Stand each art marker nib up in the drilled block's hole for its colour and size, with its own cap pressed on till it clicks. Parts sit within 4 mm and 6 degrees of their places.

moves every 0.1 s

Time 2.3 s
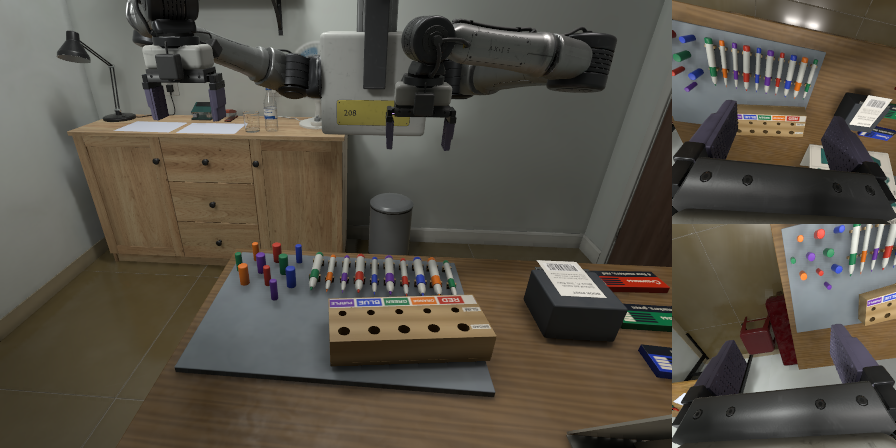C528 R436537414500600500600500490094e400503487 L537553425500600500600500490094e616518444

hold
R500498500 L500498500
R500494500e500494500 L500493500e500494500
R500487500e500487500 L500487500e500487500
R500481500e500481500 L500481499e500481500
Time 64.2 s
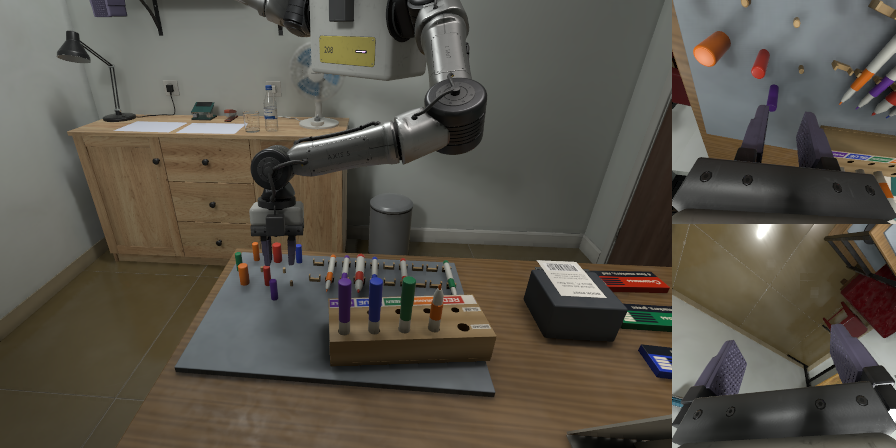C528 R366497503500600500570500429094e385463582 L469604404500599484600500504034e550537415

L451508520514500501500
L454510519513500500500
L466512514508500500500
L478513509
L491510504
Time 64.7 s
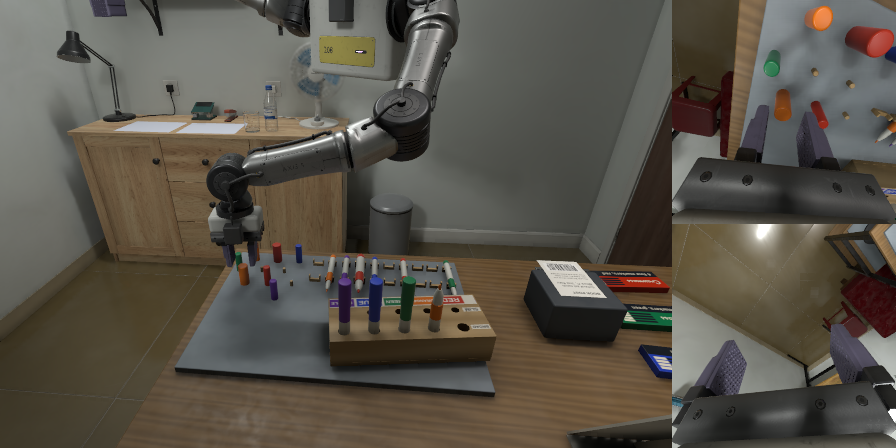C528 R366497503500600500570500429094e385463582 L450609411500600500600500504034e529542422

L498504501500500500500
hold
hold
L500508500500500501500
L500517500
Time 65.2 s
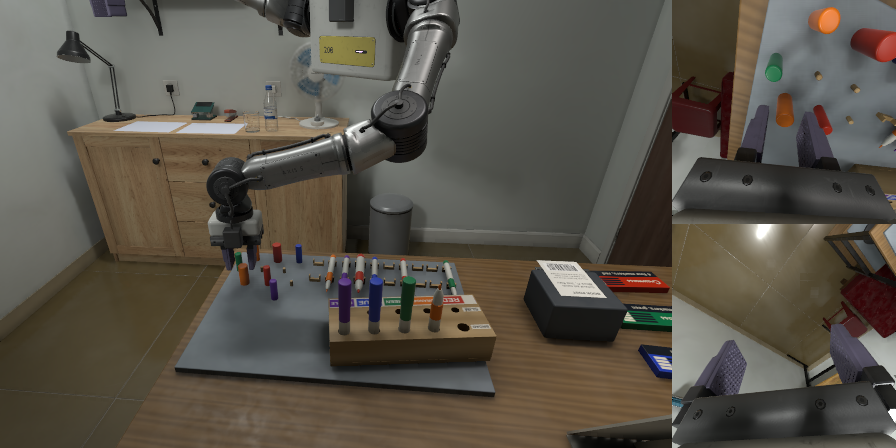C528 R366497503500600500570500429094e385463582 L450612411500600500600500504034e528543423

L501522501
L500520500500500500478
L500514500
L500506500
L500502500
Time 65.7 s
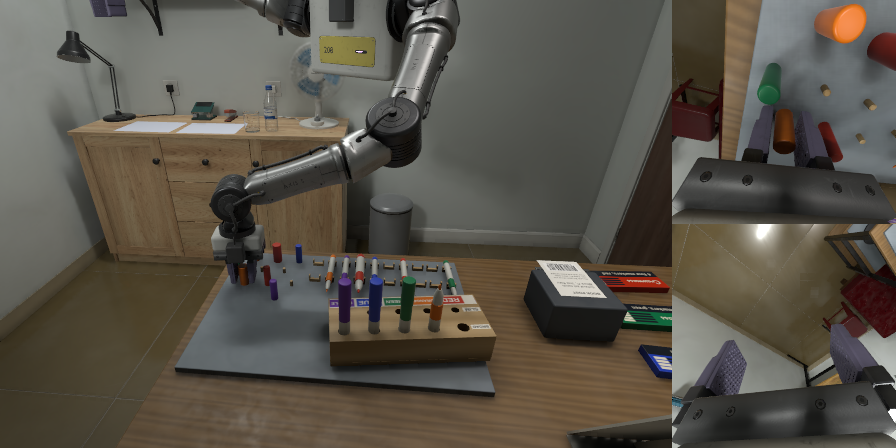C528 R366497503500600500570500429094e385463582 L450619411500600500600500504022e527546426

hold
hold
L500498500
L501487499
L504474497500500500490e511487488
L515465490e523482482
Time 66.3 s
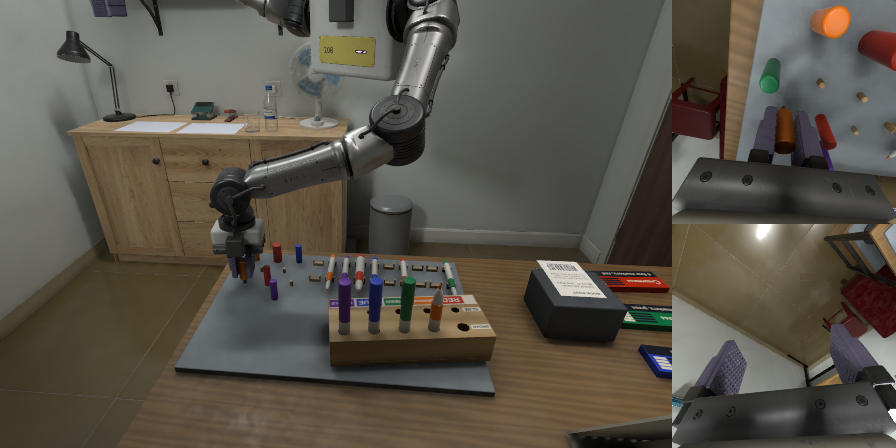C528 R366497504500600500570500429094e385463582 L451614411500600500600500504019e529544423

L527462485e533481480
L536466481e539482481
L540471479e541483484
L542475477e542484487
L543477476e543483490
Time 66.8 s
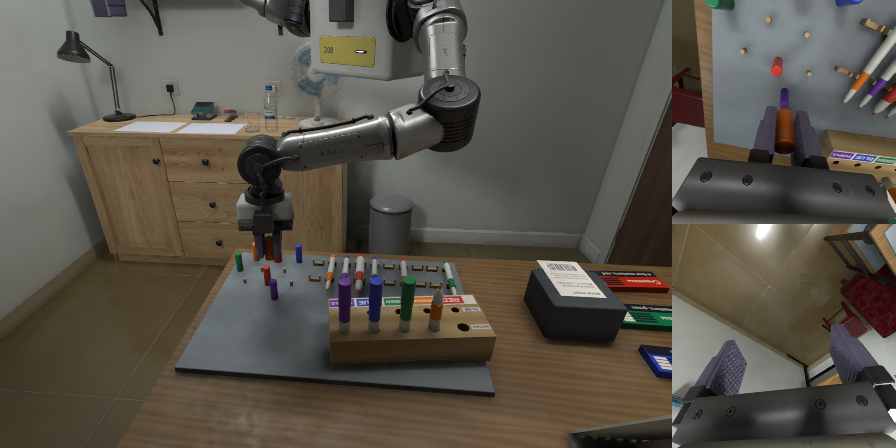C528 R366497503500600500570500429094e385463582 L469596401499600500600501504019e549535414

L544480476e541483492
L544481476e540483495
L544482475e539483497
L545483475e538483499
L546484475e537483501
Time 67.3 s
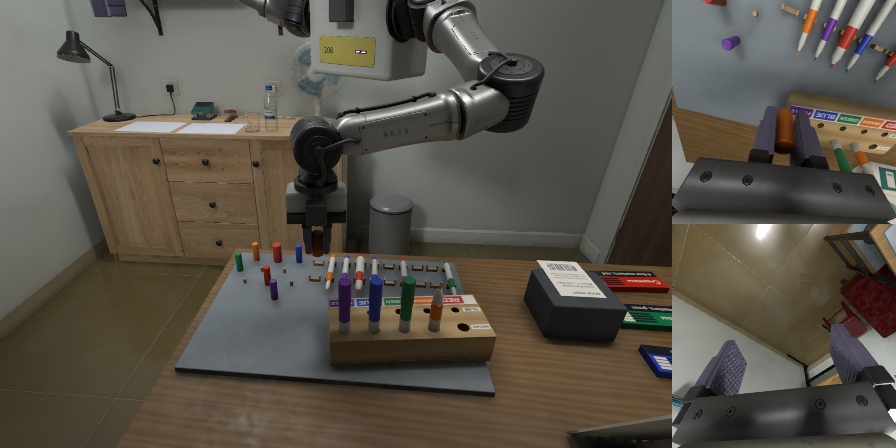C528 R366497503500600500570500429094e385463582 L493586387500600500600500504019e570525411

L546486475e535483503
L546487474e533484504
L546488474e529484504
L547490474
L547492475
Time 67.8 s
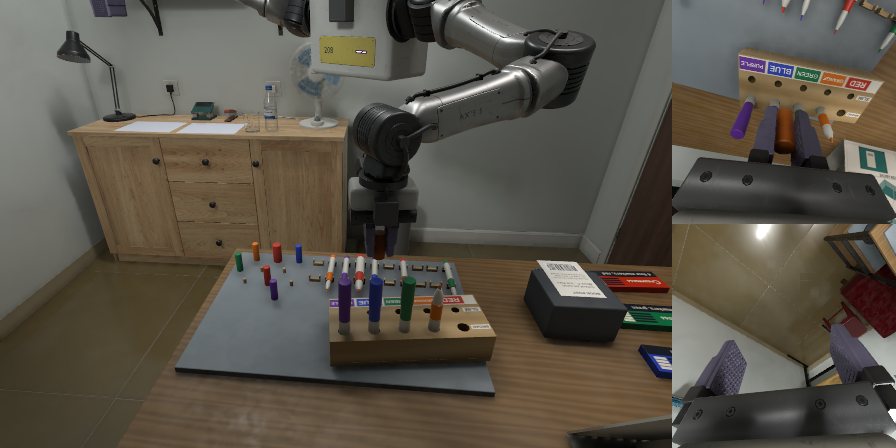C528 R366497503500600500570500429094e385463582 L518579373500600500600500504019e588517413

L546497475
L544502476
L532510482
L519516490
L507513496
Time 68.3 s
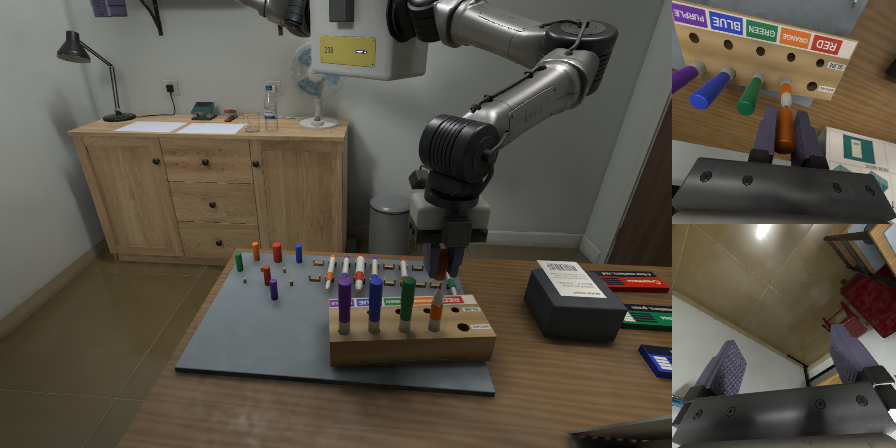C528 R366497503500600500570500429094e385463582 L537582363500600500600500504019e595514416

L501505499
hold
hold
hold
hold
L499502500
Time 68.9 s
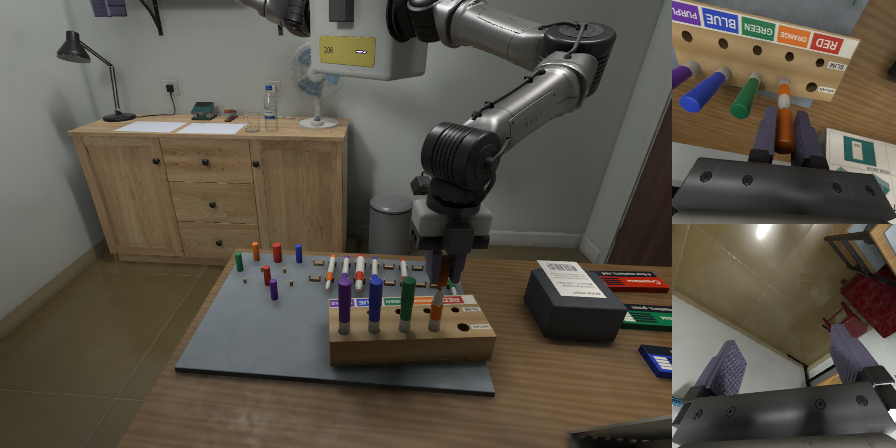C528 R366497503500600500570500429094e385463582 L538583362500600500600500504019e595515416

L499506500
L500513501
L500517501
L500517500
L501516500
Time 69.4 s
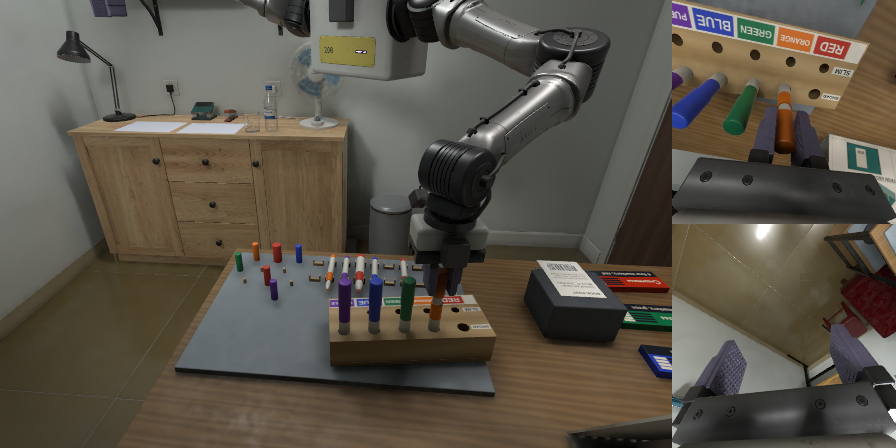C528 R366497503500600500570500429094e385463582 L537590363500600500600500504019e594517416

L501516502
L501515504
L501515505
L501518508
L501518508
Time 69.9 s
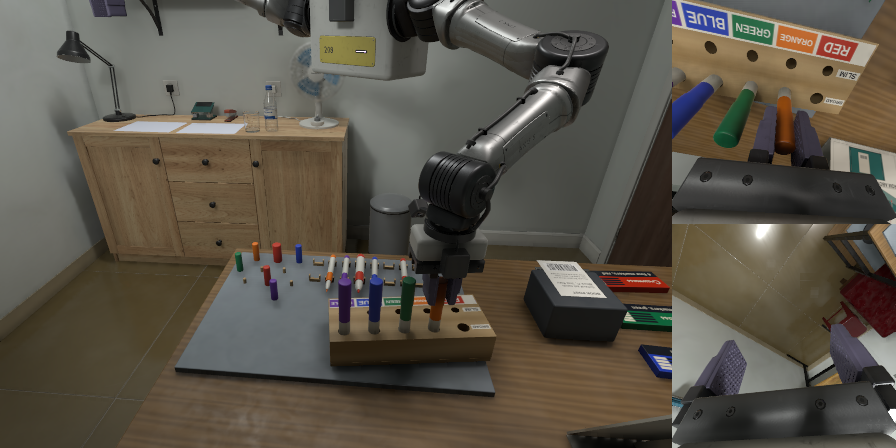C528 R366497503500600500570500429094e385463582 L538593362499600499600501504020e593519416

hold
hold
hold
L500507504
L500501501502500499510
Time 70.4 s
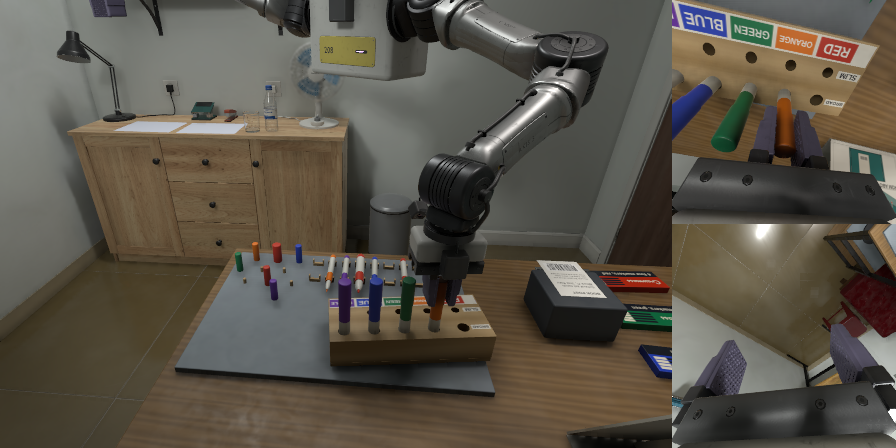C528 R366497503500600500570500429094e385463582 L538594363499600499600501504019e593519416

L499500500502500499506
L500500500501500500500
L500500500
hold
hold
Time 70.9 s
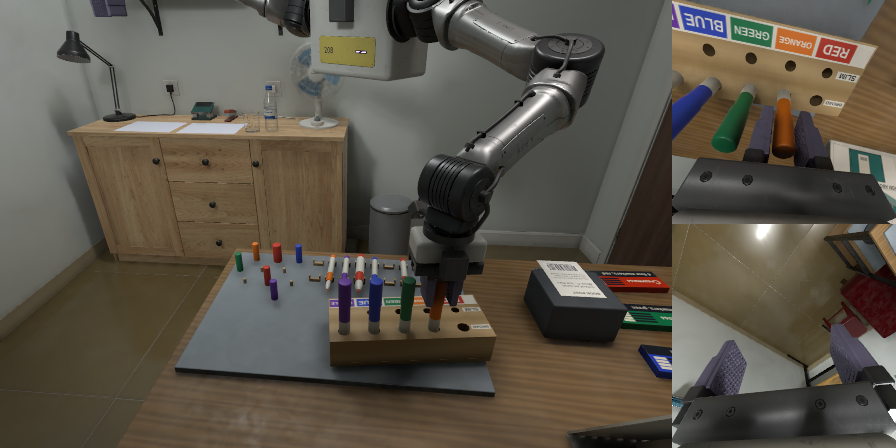C528 R366497503500600500570500429094e385463582 L538594362500600501600500504025e592519416

L500497500500500500509
L500487500
L499475501501500500500
L496466508505501500500
L490466519511502500500e501487497
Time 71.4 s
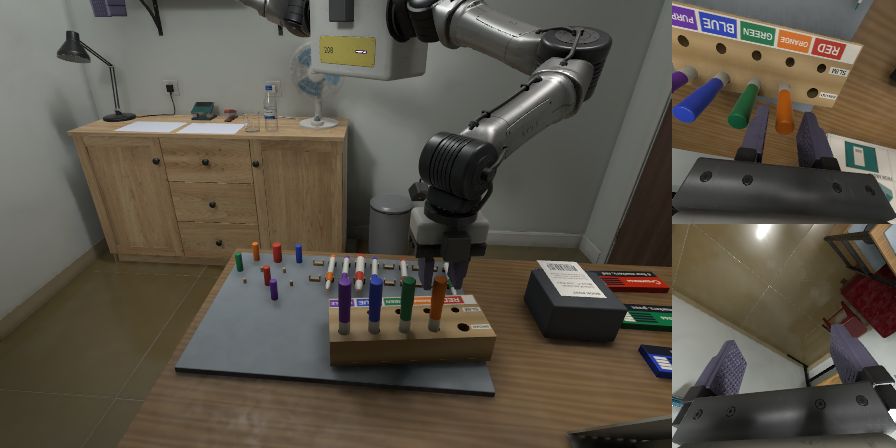C528 R366497503500600500570500429094e385463582 L537584364500600503600500504034e594516416

L483484531515503500500
L477503539517503499491
L475518543519503499500
L476523542519503500500
L478525540518503500500
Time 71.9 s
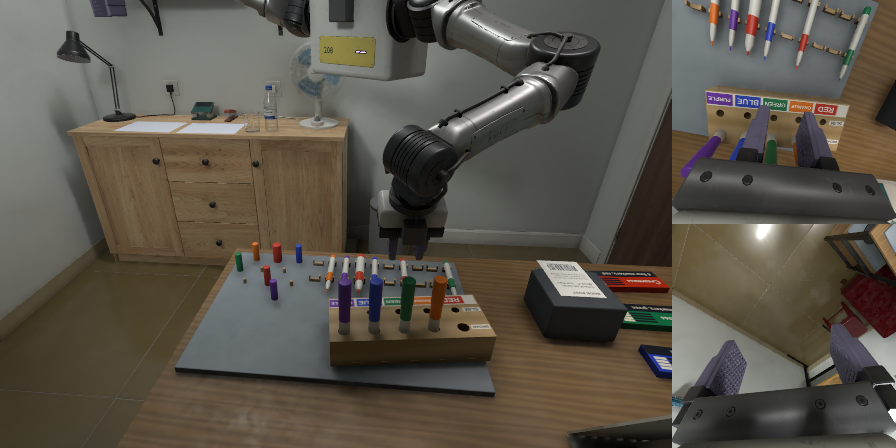C528 R366497503500600500570500429094e385463582 L526586384502594534600499498028e588519414

L479526539518503500500
L479527538518503500500
L479528536518503500500
L480529535518503499500
L481530532516503500500e472524504
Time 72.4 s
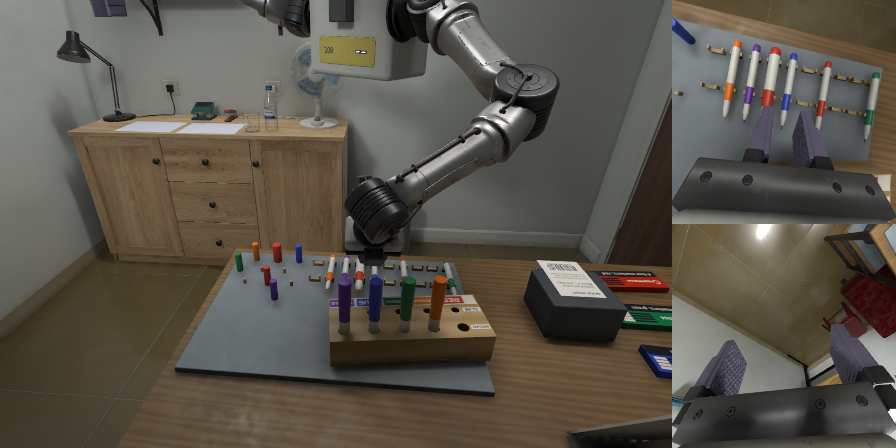C528 R366497503500600500570500429094e385463582 L515600404506578563600499492025e576533415

L486528524511502500500
L492522514505501500500
L497513506
hold
hold
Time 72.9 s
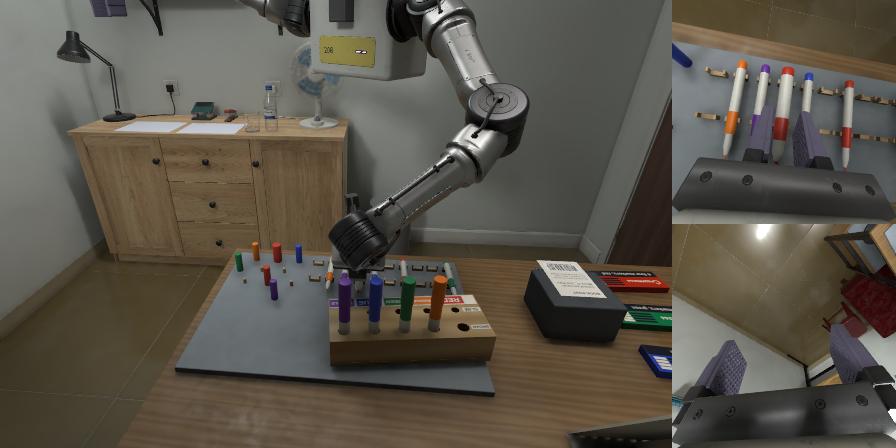C528 R366497503500600500570500429094e385463582 L511610411507571570599500490025e569539417

hold
L500506499
L500512499
L500513500500500499500
L500510500
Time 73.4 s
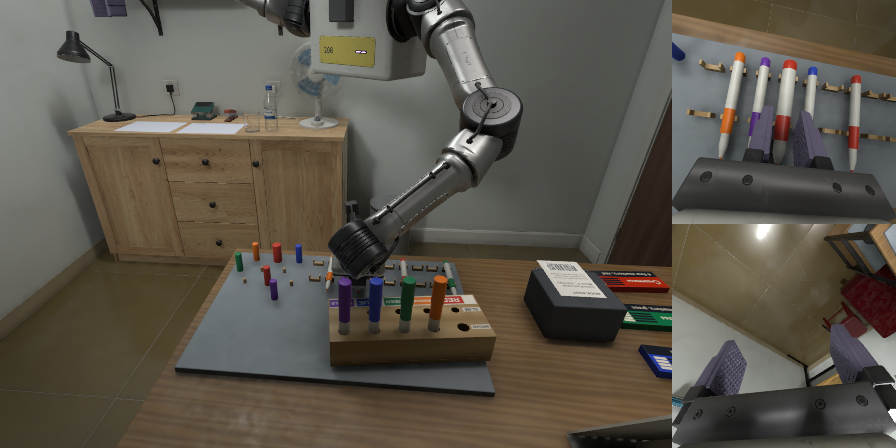C528 R366497503500600500570500429094e385463582 L511614411507571570599500490025e567541418

L500507500
L500505500500500500489
L501503500
L501502500
hold
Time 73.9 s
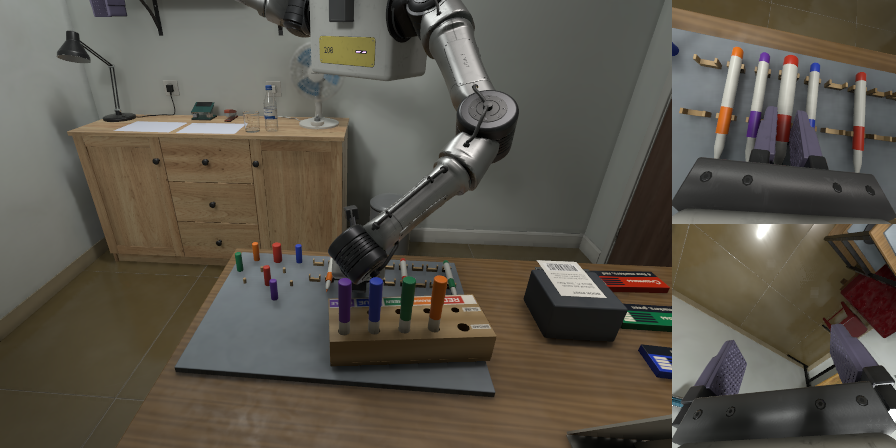C528 R366497503500600500570500429094e385463582 L511616411507571570599500490017e566542418

hold
hold
L500498500
L501487498497500500500
L503476495494499501500
L507474491488499501500
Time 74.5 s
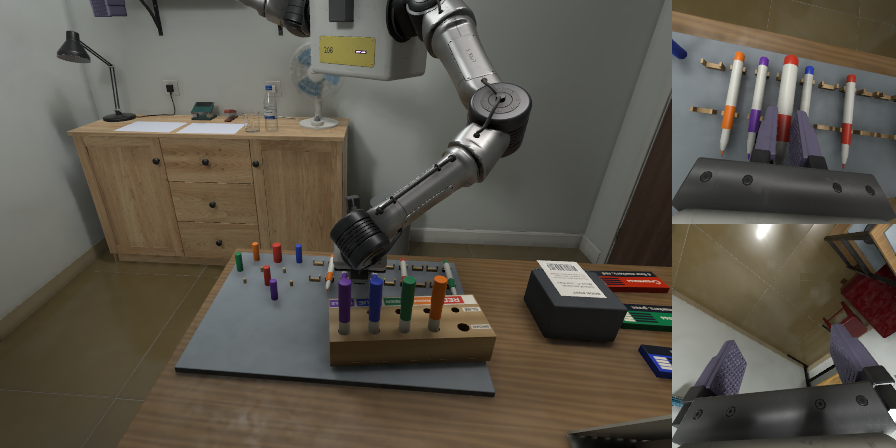C528 R366497503500600500570500429094e385463582 L512610409506575566600500491017e570539417

L510477488484499500500
L512480486481498500500
L513482484481498501500
L514483483481499501500
L514484482480499500500
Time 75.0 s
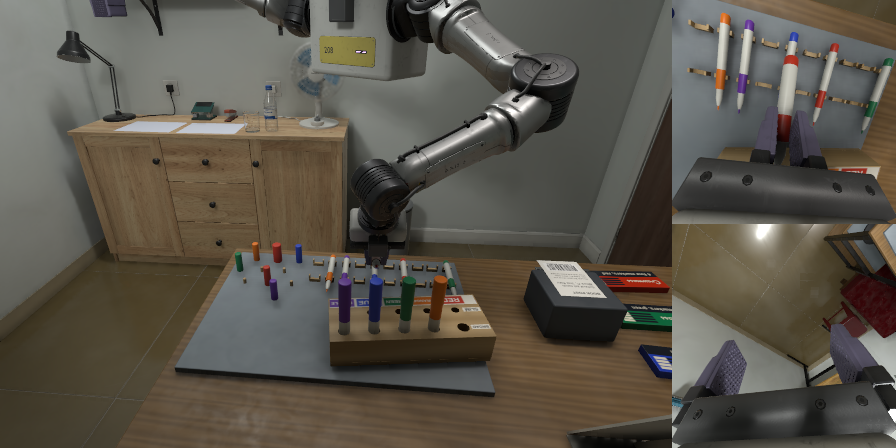C528 R366497503500600500570500429094e385463582 L519599401504593535600498494017e585527416

L514484482480499500500
L515485481480499501500
L516486480480498501500
L517486481481498500500
L517487480481499500500
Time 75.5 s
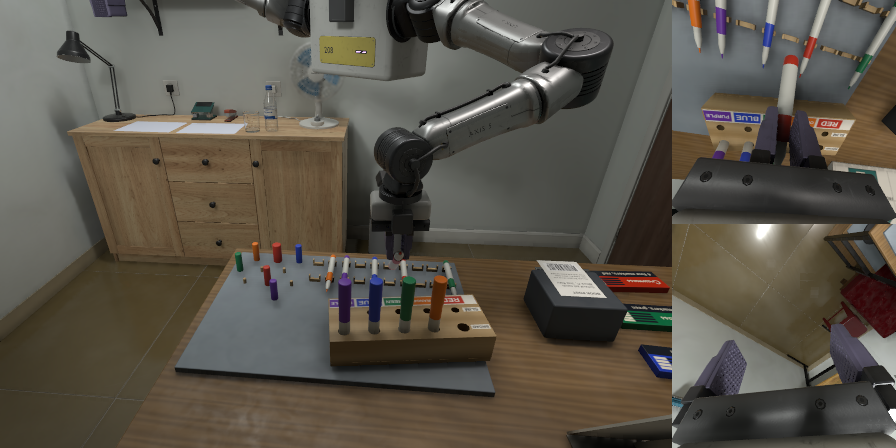C528 R366497503500600500570500429094e385463582 L527591391503600499600497497017e597518417

L518488479480499500500
L518489479480499500500
L518490479480498500500
L518491479480498501500
L519492479480499501500
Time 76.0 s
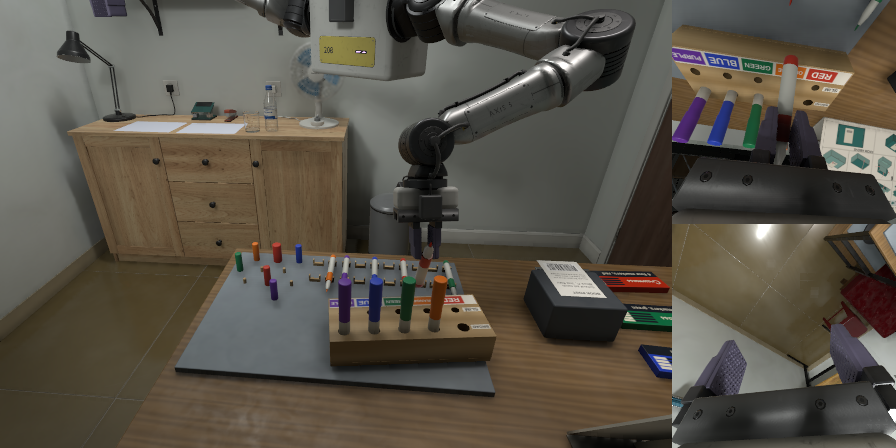C528 R366497503500600500570500429094e385463582 L536586379502593463600498501017e606511421

L520493478480499500500
L520495478480499500500
L519497478480499500500
L519500479481499500500
L517507482486499501500
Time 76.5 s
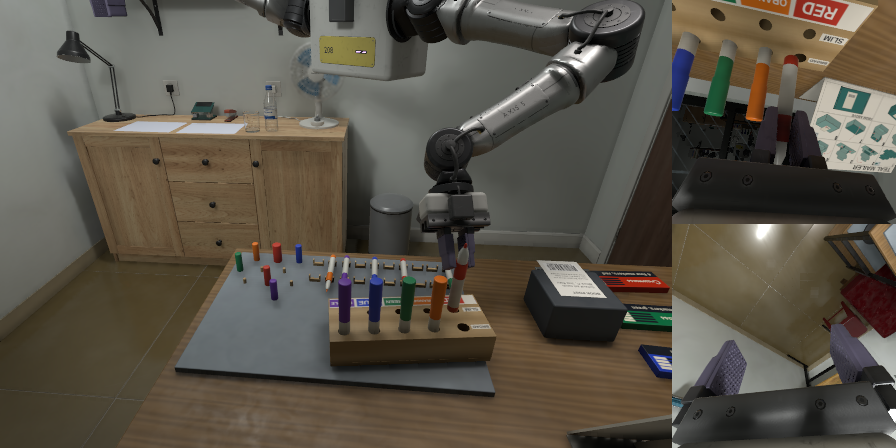C528 R366497503500600500570500429094e385463582 L547585368503574433600500503017e611508424

L514512486492499501500
L508510492
L502503497499500499500
L500500500
L500500500500500500500
hold
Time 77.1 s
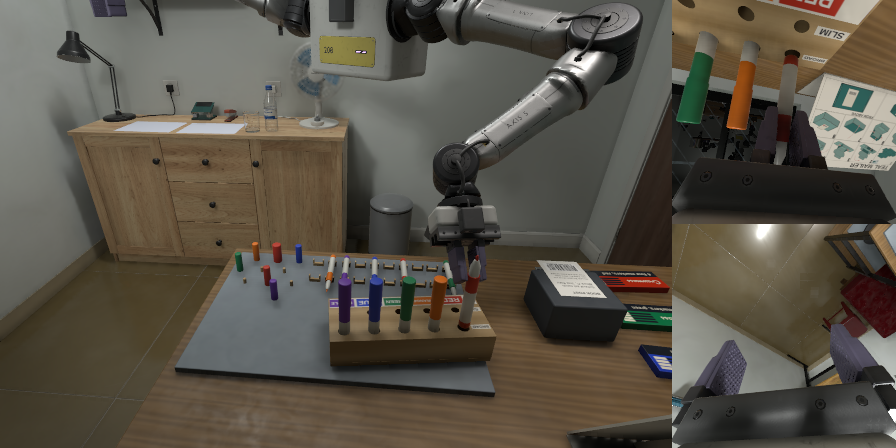C528 R366497503500600500570500429094e385463582 L550588365503571430600500504017e611509424

hold
L500501501
L500504501
L500509500
L500514500
L500520500e492508496
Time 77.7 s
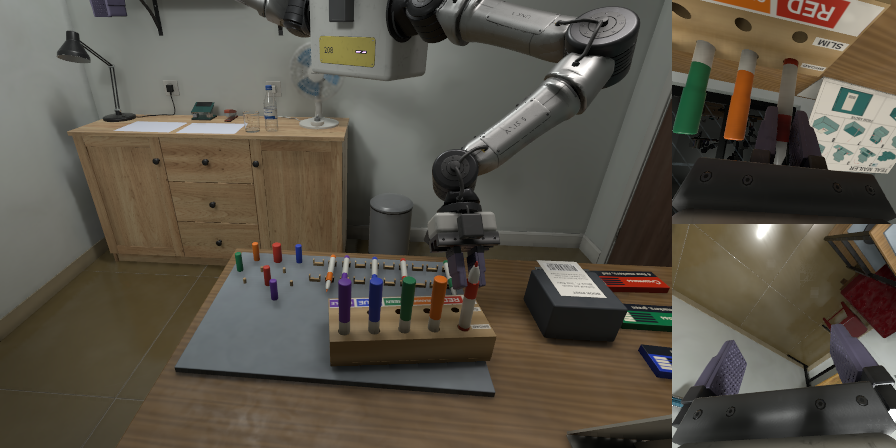C528 R366497503500600500570500429094e385463582 L550591365503571430600500504017e610511424

L500525500
L499521500
L500515501
hold
L501502500
